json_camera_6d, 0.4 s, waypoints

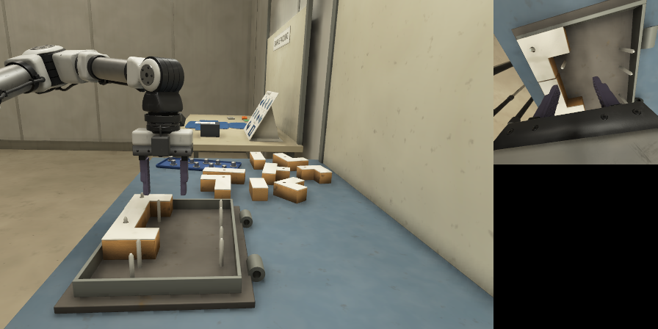R -167 49 657, -3 97 24, 100 1 9, 63. Base. Camera 316, 3 -97 -25
{"arm": {"position": [-0.167, 0.049, 0.657], "rotation": [-0.084, -0.240, 0.967, 0.996, 0.012, 0.090], "gripper": 0.063}, "base": [0.000, 0.000, 0.000]}

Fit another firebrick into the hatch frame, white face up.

{"arm": {"position": [-0.076, 0.023, 0.765], "rotation": [-0.092, -0.249, 0.964, 0.995, 0.009, 0.097], "gripper": 0.063}, "base": [0.000, 0.000, 0.000]}
